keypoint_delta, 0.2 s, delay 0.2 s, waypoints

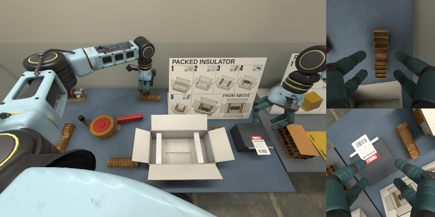R 371 404 239, -9 97 -22, -86 3 51, 46, tips 19 -31 131, 19 31 131, -19 31 131, -19 -31 131. L -88 490 487, -5 100 1, 16 0 99, 46, tips 18 31 131, 19 -31 131, -19 -31 131, -19 31 131. Base. Head 23 54. Camera 1403, 0 81 58, 100 0 0

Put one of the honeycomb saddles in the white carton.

R500500500496500502504500498t500500500i500500500m500500500r500500500 L503515500499499496502499504t500498500i500503500m500504499r500496499 B500500500
